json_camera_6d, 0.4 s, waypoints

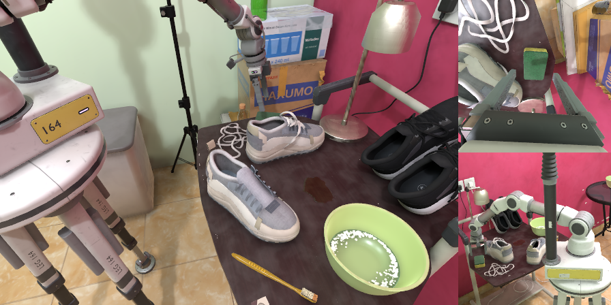R 122 -182 879, 27 73 62, 25 -68 69, 80. Camera 537, -4 -76 -65
{"arm": {"position": [0.122, -0.182, 0.879], "rotation": [-0.930, 0.024, 0.367, 0.255, -0.679, 0.689], "gripper": 0.080}}

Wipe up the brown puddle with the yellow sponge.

{"arm": {"position": [0.123, -0.178, 0.883], "rotation": [-0.932, 0.033, 0.361, 0.242, -0.683, 0.689], "gripper": 0.080}}
